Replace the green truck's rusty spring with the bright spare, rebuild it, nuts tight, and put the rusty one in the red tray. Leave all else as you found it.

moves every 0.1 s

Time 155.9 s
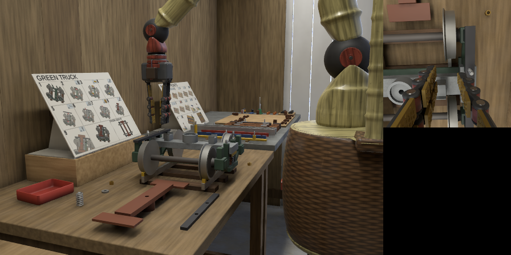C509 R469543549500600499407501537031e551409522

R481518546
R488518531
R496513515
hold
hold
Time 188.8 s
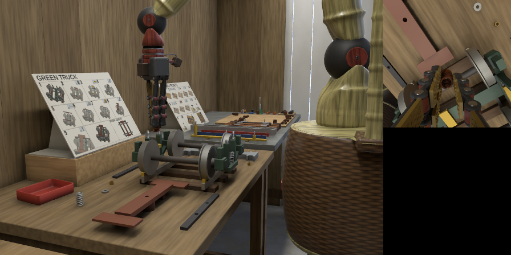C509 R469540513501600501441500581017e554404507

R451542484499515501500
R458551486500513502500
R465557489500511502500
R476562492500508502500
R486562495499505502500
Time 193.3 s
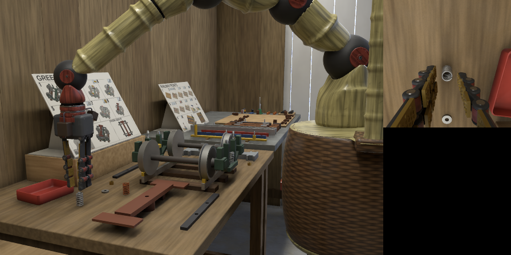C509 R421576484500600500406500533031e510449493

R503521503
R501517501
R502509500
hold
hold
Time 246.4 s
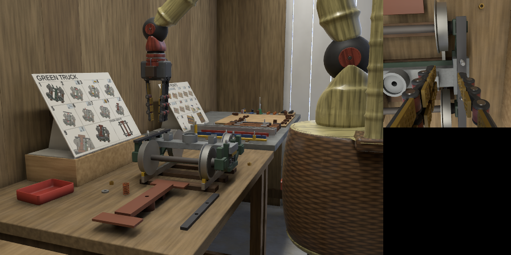C509 R470539548499600500407499537032e552407522

R531494437
R531501436
R531507437
R531511437
R530517438
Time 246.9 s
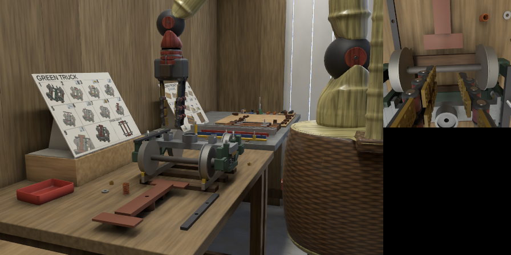C509 R485540516499600501407499537032e564401508

R530522439
R529528441
R528532444
R526540448
R524546452
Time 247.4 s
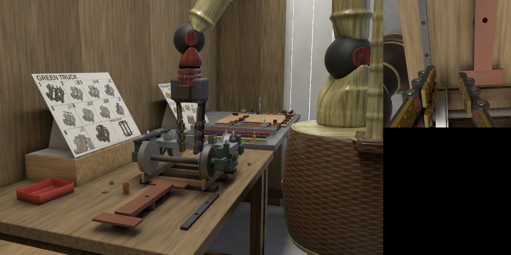C509 R498555487500600501407499537032e563404496

R519553460
R515556469
R510551482
R506539492
R503521498
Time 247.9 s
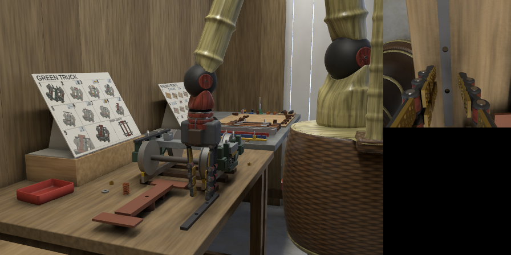C509 R505581473500600501407500537032e549417486

R502507500
hold
hold
hold
hold
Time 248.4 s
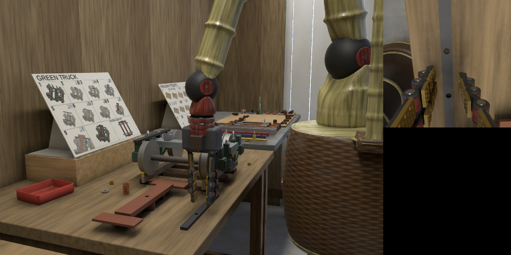C509 R505583473500600500407500537032e548418486

hold
R500499501
hold
hold
R501499500
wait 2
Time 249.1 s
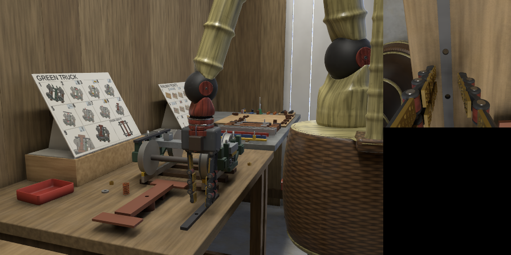C509 R504583473500600500407500537032e547419486

R501505501
R501511501
R502513500
R501510500
hold
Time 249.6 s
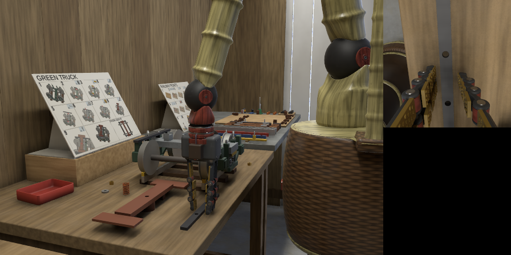C509 R504589473500600500407500537032e544422485

hold
R501499501
R501499500500500500477
R501499500
hold
hold
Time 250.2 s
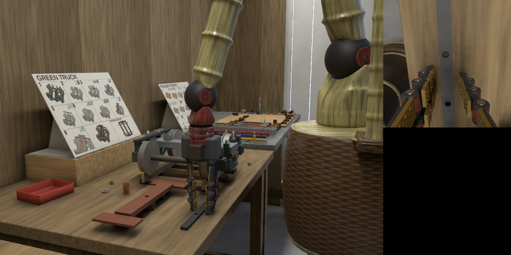C509 R504589473500600500407500537032e544423485

hold
hold
hold
hold
hold
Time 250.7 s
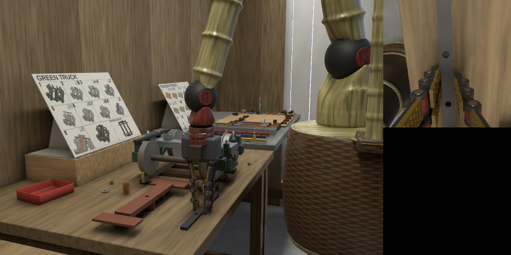C509 R505589473500600500407500537017e544423485

hold
hold
hold
R501497501
R501492501
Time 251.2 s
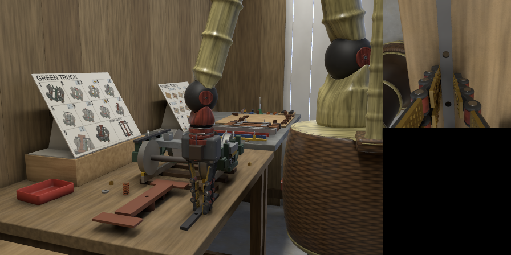C509 R505589473500600500407500537017e544423485

R501486500
R501481500
R501479500
R501485501
hold
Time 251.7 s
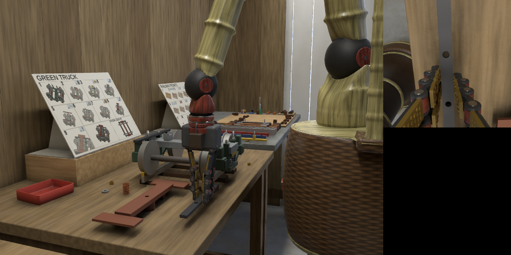C509 R505581473500600500407500537017e549418486

hold
hold
hold
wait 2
R502497500
R502497500
